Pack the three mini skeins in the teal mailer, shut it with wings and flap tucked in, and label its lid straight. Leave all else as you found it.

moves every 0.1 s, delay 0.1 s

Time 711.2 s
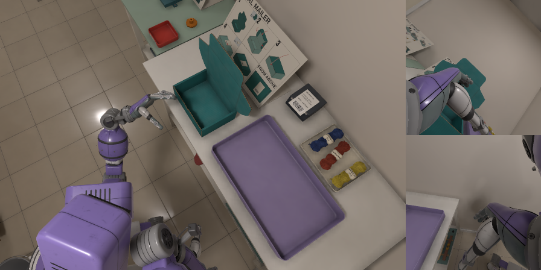C571 R506683229532590531534519408096t515488623i521606624m504606625r487607622e499636168 L471699341591499459462533414096t515512623i521394624m504394625r487393622e410759285

hold
B502502503
B507506511
B514512523
B522519535
B528526545
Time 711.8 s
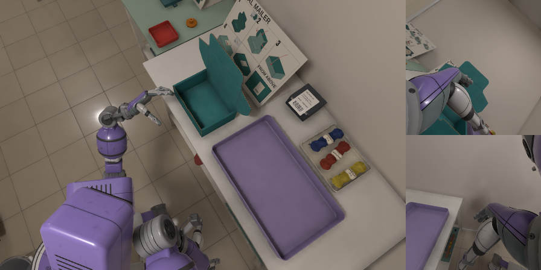C571 R509682240530590533540520410096t515488623i521606624m504606625r487607622e507636179 L467699349594498465467534412096t515512623i521394624m504394625r487393622e410759290

B533531553
B537534559
B539536564
B540538566
B540538566
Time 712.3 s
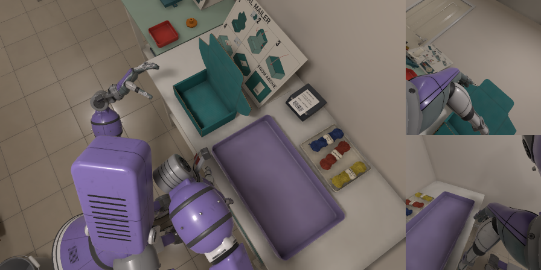C571 R517683282522590538558520421096t515488623i521606624m504606625r487607622e527636221 L452699379599499486487533407096t515512623i521394624m504394625r487393622e409759309

B539537565
B536534560
B534532556
B530527548
B524521539
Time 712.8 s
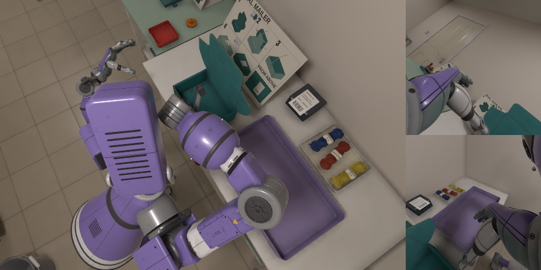C571 R514683324513590542574519436096t515488623i521606624m504606625r487607622e538636267 L430699405600499508508533406096t515512623i521394624m504394625r487393622e403759326

B517515528
B510509517
hold
hold
hold
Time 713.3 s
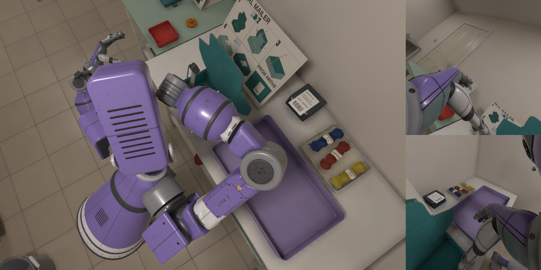C571 R512683333511590543578519440096t515488623i521606624m504606625r487607622e539636278 L424699410599498513513533407096t515512623i521394624m504394625r487393622e401759330

hold
hold
R504500498504505507500
R509500494508511515500
R513500492512517521500
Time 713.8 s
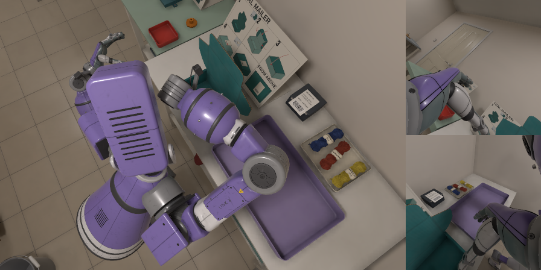C571 R514682333505588547570531436096t515488623i521606624m504606625r487607622e543638275 L423699410599498513513533407096t515512623i521394624m504394625r487393622e401759330

R514500492514521526500
R515498492516524529500
R517497491516527531500
R517497492515528532500e524525455
R517496493514529532500
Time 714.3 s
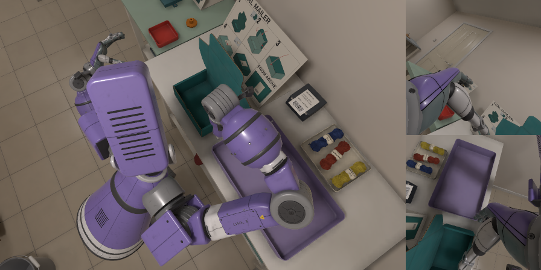C571 R522681329490569572509573432096t515488623i521606624m504606625r487607622e559650254 L424699410599498513513533407096t515512623i521394624m504394625r487393622e401759330

R518495494513530533500
R520495495512530533500
R522496496511529533500
R523497497511529533500m500499500
R523498498510528532500
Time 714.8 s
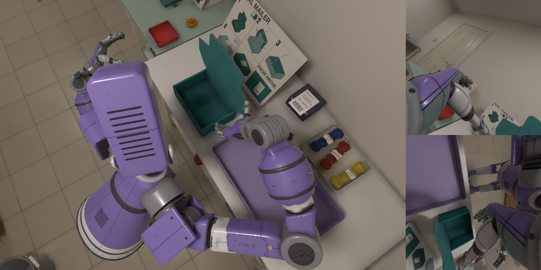C571 R533678328500547588432565466096t515488623i521606624m504606625r487607622e565666231 L424699410599498513513533407096t515512623i521394624m504394625r487393622e401759330

R524498498510527532500t500502501i500498501m500498500r500498500
R527499499510527533500t500506502i500497501e494523464
R528500500509526533500t500502501i500498501m500498500e492519467
R527501502510525533500t500505501i500496501m500498500r500498500
R528503504511525533500t500501500i500497500m500497500r500497500
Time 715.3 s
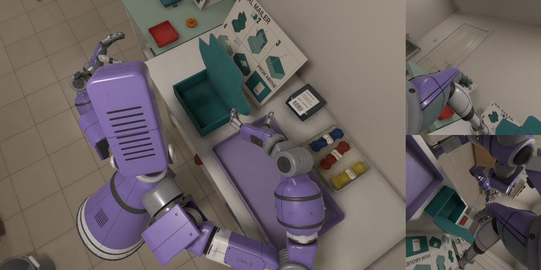C571 R548677328520538590402513516096t515492624i521601626m504603625r488604622e562678214 L424699410599498513513533407096t515512623i521394624m504394625r487393622e401759330

R529503505512523532500t500504501i500501500m500499500r500497500
R530504506512523531500t500511502i500499500m500497500r500497500
R530504507513522530500t500501500i500502499
R531504508514522529500t500505501i500501500m500497500r500497500
R534506508514522528500t500494499i500507498m500498500
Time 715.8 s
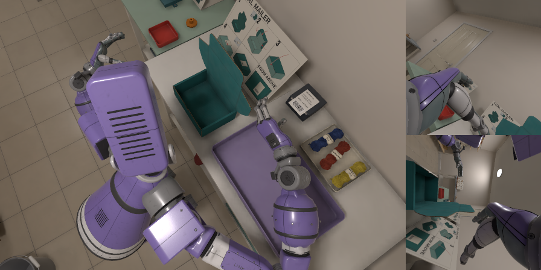C571 R565679331537535586428453550085t515498625i521596627m504600625r488600622e559685206 L424699410599498513513533407096t515512623i521394624m504394625r487393622e401759330

R534507508514522526500t500498499i500504498m500496500r500497500
R536509508514523525500m500497500
R538511507513523524500t500500499i500499499m500496500r500497500
R540514505512524523500t500503499i500498498m500498500
R541517504511525523500t500508501i500503499m500497500r500498500
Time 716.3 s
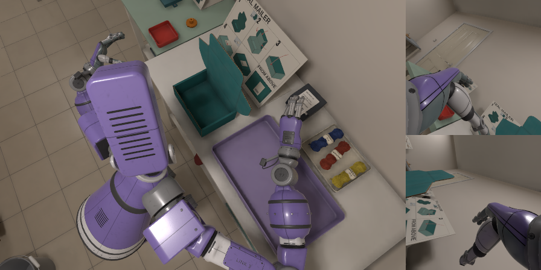C571 R585685334554537575483417553082t515497625i520594627m504595625r488596622e561687210 L424699410599498513513533407096t515512623i521394624m504394625r487393622e401759330

R541521503509525522500t500501500i501508498r500498500
R541523502508526521500t500502500i501502499m500498500r500497500
R534520501507523517500
R524515500505517512500m500499500
R512509500503510506500i500497500
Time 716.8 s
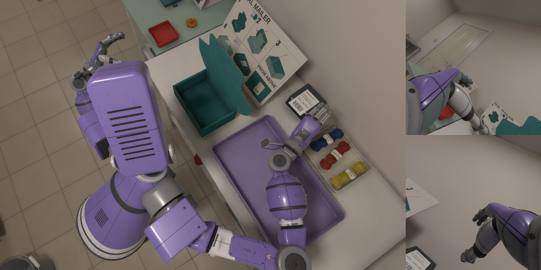C571 R605696334566550556533413538077t515502625i521596626m504592625r488592622e566691222 L424699410599499513513533407096t515512623i521394624m504394625r487393622e401759330

R503502501501503502500i500496500
Rt500503500i500499500m500499500
Rt500510500i499496500m500497500
Rt500499500i500499500m500500501
Ri500499500m500501500
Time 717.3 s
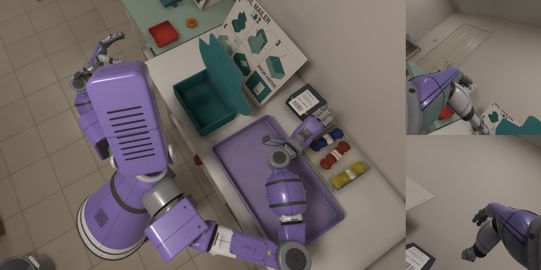C571 R606696334567550555535414536069t515507625i521592626m504590625r488592622e566691223 L424699410599498513513533407096t515512623i521394624m504394625r487393622e401759330

R505503500501503502500t500495500i500499500m500501500r500499500
R513508499502509506500
R521515499505516511500t500499500i500501500r500498500
R526520498507521515500t500508500i500497500m500497500
R528522498509525517500t500501500i500499500m500498500r500498500e506505535
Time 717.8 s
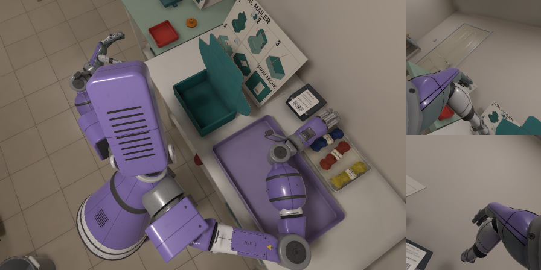C571 R614702333569557544554418521072t515504625i521591626m504591625r488591622e567693231 L424699410599498513513533407096t515512623i521394624m504394625r487393622e401759330

R527522497510527517500t500504500i500497500m500498500r500498500
R524520498512528516500t500514499i500491500m500494499r500497500
R521519499514528516500t500501500i500497500m500497500
R517519500515529515500t500507500i500495500m500496500r500497500
R514519501516529514500t500494500i500502500m500500501e494508545
